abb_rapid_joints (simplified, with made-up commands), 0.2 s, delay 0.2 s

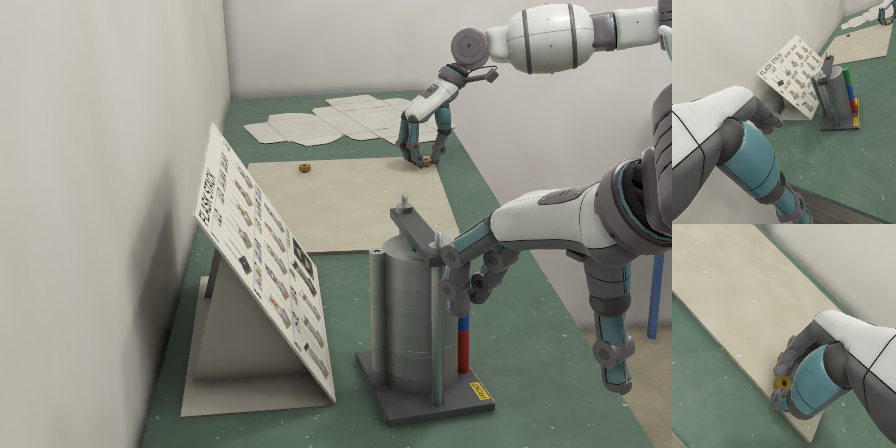R joints 142 111 -123 95 102 -51 -39, 478 -742 30, 0 -1 -100, 95 30 0, 17, tips 22 38 153, 33 75 154, 9 76 154. L joints 83 99 -53 107 134 -61 -46, 551 501 262, 3 -23 -97, -66 73 -19, 119, tips 22 14 152, 30 -130 154, 6 -130 154. Torso joints 450. Base. Camera 734 1163 620, -3 -93 -36, -100 4 -4
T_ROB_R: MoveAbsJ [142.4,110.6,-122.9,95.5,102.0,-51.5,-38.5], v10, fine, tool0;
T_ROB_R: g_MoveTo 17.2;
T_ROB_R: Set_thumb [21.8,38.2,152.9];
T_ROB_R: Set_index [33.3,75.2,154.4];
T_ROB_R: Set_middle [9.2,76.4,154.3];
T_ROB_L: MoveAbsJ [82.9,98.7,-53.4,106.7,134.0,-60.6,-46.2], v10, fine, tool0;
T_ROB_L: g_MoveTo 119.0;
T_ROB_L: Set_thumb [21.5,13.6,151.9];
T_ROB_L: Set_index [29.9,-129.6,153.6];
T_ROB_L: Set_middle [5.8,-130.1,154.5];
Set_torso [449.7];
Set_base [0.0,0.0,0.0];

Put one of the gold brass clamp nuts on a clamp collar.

T_ROB_R: MoveAbsJ [141.7,110.9,-118.7,96.5,101.5,-54.8,-36.9], v150, fine, tool0;
T_ROB_R: g_MoveTo 2.2;
T_ROB_R: Set_thumb [22.1,46.1,151.0];
T_ROB_R: Set_index [32.6,71.2,153.2];
T_ROB_R: Set_middle [9.1,72.4,152.8];
Set_base [-0.1,-0.1,0.0];
